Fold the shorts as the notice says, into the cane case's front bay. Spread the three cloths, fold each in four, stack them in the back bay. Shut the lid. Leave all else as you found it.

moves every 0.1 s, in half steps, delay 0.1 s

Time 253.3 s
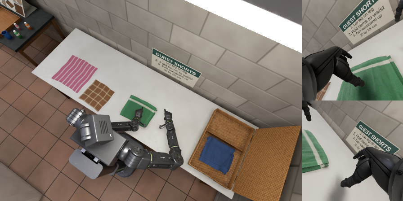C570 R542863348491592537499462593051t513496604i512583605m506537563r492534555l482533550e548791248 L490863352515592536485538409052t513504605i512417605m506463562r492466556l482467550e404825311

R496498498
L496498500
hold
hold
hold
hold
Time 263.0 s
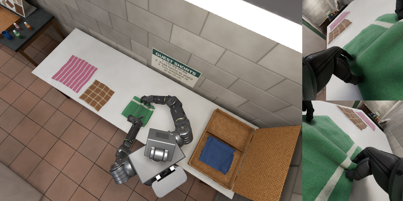C570 R493893386497600494411500547011t513522604i513554605m506537556r492534550l482534545e553794349 L467893344504600506581500442035t513494605i513428605m505463562r492466555l482467550e459820262

Rt499485500i500516500m500498504l500500503 Lt502474495i502524495r500500497
Rt499486500i500514500m500500504l500500503 Lt501485497i501513497m500500497l501500498
Rt500489500i500511500r500500501 Lt500494499i500505499r500500498
Rt500491499i500508500r500500501 Lt499498500i500502500m500500497r500500498l500500498
Rt500493499l501500501 Lt499499501i500501501r500500498l500500498
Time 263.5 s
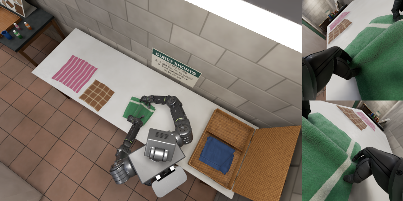C570 R493893386497600494411500547034t513508604i513572605m506537562r492533555l482533549e553794349 L467893344504600506581500442006t514473603i514446603m505463558r492466552l483467547e459820262

Lt499500501i499500501m500500497r500500498
Rt500503500i500496500 Lt499501501m500500499r500499499l500499499
Rt500513500i500488500m500500499r500501498l500500499 Lm500500501l500499500
Rt501521499i501480499m500500497r500500497l500500498 Lm500500503r500499501l500500501
Rt501521498i501479498 Li500500501m500500503r500500502l500501502
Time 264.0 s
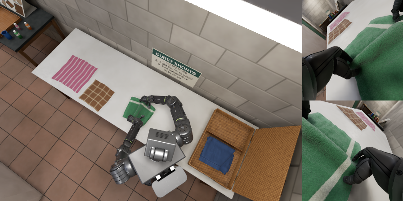C570 R493893386497600494411500547031t513510604i513569605m506537561r492534554l482533549e553794349 L467893344504600506581500442008t513475604i513445604m505463556r492466550l482466545e459820262

Rt501514498i501487498m500500497r500500498l501500498 Lt499501500l500500501
Rt500507499m500500497r500500498l501500498 Lt499504501i500496501m500500502r500500502l500500501
Rt500502500i500498500r500500498 Lt499510500i499491500r500501502l500500502
Rt500500501i500500501m500500497r500500498l500500498 Lt499513500i499487500m500500502r500501504l500500502
Rt499500501r500501498 Lt500513500i500488500m500500502r500501502
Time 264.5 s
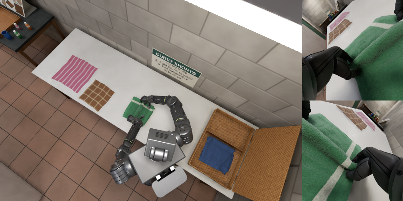C570 R493893386497600494411500547011t514523603i513556604m506537557r492534551l483533546e553794349 L467893344504600506581500442015t513480604i513441605m506463559r492466553l482467548e459820262

Rm499500500r500501499l500501500 Lt500511500i500490500m500500503r500500502l500500501
Rm500500502r500501501 Lt500509500i500493500l501501502
Rt499499500i499501500m500500503r500500502l500500502 Lt500507500i500495500
Lt500500501i500501500
Rt499497501i499503501m500500502r500500502 Lt500491500i500506500r500500499
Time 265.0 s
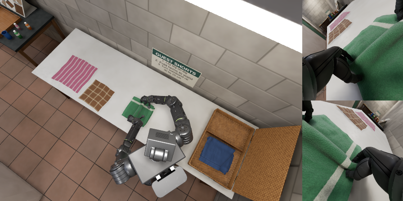C570 R493893386497600494411500547011t513523604i513556604m505537557r492534551l482534546e553794349 L467893344504600506581500442033t513492604i513430605m506463562r492467556l482467550e459820262

Rt499492501i499507501m500499503l500499502 Lt501482498i501514499m500500498r500500498l500500498
Rt500490501i500510501m500500504r500500502l500499503 Lt501474495i502523496m500500497r500500497
Rt500489500m500500503 Lt501477494i502521495
Rt500490500i500509500r500500502 Lt501488498i501511498m500500497r500500497l501500498
Rt499491500i499508500 Lt500496500i500504500m500500497
